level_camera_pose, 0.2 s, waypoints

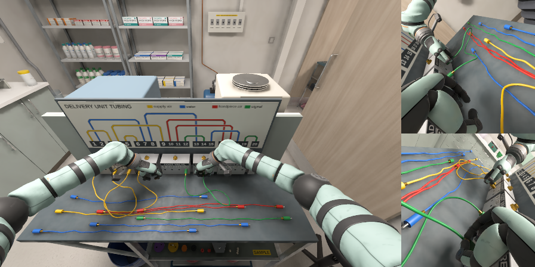R 11 598 404, 0 100 0, -100 0 5, 0, tips 15 30 90, 16 45 91, 5 36 58. L -212 580 377, 0 100 -1, -99 0 -14, 6, tips 15 -26 91, 15 -53 92, 5 -36 62. Base. Head 0 38. Camera 641, 0 64 77, 100 0 0
R503650351500600500400500505000t500500500i500500500m500500500 L447645344500600499401500486006t500500500i500500500m500500500 B500500500 E500500

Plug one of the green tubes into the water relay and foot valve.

R503650354500600501400500505000t501505498i501496498m500500497 L447645344500600499401500486007 E500499
